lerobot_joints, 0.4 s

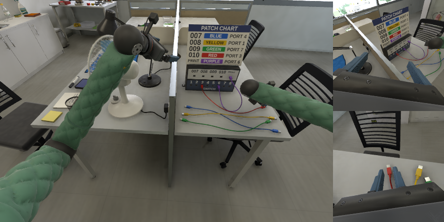R joints 56 61 -69 99 -154 100 107, 797 -594 49, 22 -73 -65, -96 -29 1, 26. L joints 50 19 -34 122 -144 79 -1, 774 -32 375, 72 -56 -42, -70 -62 -36, 110. Torso joints 612. Base. Camera 145 -8 626, 72 -3 -69, -4 -100 0
{"right_j1.pos": 56.4, "right_j2.pos": 61.1, "right_j3.pos": -69.2, "right_j4.pos": 98.6, "right_j5.pos": -154.0, "right_j6.pos": 99.5, "right_j7.pos": 107.4, "right_grip.pos": 23, "left_j1.pos": 49.6, "left_j2.pos": 19.5, "left_j3.pos": -34.5, "left_j4.pos": 122.3, "left_j5.pos": -144.5, "left_j6.pos": 79.4, "left_j7.pos": -0.7, "left_grip.pos": 100, "t1.pos": 612.5, "forward.pos": 0.0, "left.pos": 0.0, "turn_left.pos": 0.0}

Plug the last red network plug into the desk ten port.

{"right_j1.pos": 55.9, "right_j2.pos": 60.8, "right_j3.pos": -69.2, "right_j4.pos": 97.5, "right_j5.pos": -154.2, "right_j6.pos": 98.8, "right_j7.pos": 107.7, "right_grip.pos": 23, "left_j1.pos": 49.6, "left_j2.pos": 19.4, "left_j3.pos": -34.5, "left_j4.pos": 122.3, "left_j5.pos": -144.5, "left_j6.pos": 79.4, "left_j7.pos": -0.7, "left_grip.pos": 100, "t1.pos": 612.4, "forward.pos": 0.1, "left.pos": 0.0, "turn_left.pos": 0.0}
